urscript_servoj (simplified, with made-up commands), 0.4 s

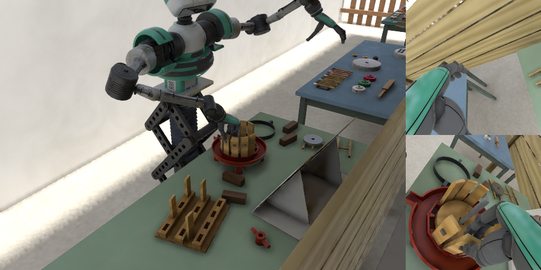R joints 98 70 -121 125 101 -33 -35, 338 -132 919, -3 5 -100, 24 97 4, 5, tips 15 35 125, 25 55 126, 6 56 125, -10 43 56, -22 42 51. L joints 56 76 -23 101 64 -92 33, 485 458 1193, -1 0 -100, -94 -34 1, 96, tips 15 32 111, 21 -125 111, 4 -125 113, -12 -126 108, -30 -122 88. Torso joints 325. Base. Camera 1064 -1177 1695, -54 66 -52, 78 62 -3
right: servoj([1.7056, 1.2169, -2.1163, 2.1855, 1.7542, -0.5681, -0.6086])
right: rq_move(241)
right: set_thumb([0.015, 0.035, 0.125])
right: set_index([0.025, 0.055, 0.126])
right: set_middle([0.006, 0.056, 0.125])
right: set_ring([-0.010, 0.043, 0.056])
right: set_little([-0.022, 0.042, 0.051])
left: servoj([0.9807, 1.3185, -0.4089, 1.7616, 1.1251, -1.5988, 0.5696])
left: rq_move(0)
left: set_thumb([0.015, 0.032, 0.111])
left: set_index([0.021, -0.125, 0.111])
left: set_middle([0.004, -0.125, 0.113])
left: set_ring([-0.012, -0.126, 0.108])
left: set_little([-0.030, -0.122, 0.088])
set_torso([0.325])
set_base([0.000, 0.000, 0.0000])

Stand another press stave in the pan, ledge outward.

right: servoj([1.6984, 1.2083, -2.1388, 2.2093, 1.6441, -0.5260, -0.5334])
right: rq_move(255)
right: set_thumb([0.019, 0.062, 0.113])
right: set_index([0.021, 0.039, 0.119])
right: set_middle([0.005, 0.044, 0.119])
right: set_little([-0.021, 0.042, 0.051])
left: set_index([0.021, -0.125, 0.112])
left: set_middle([0.004, -0.125, 0.112])
left: set_ring([-0.012, -0.127, 0.109])
set_base([0.000, 0.000, 0.0002])
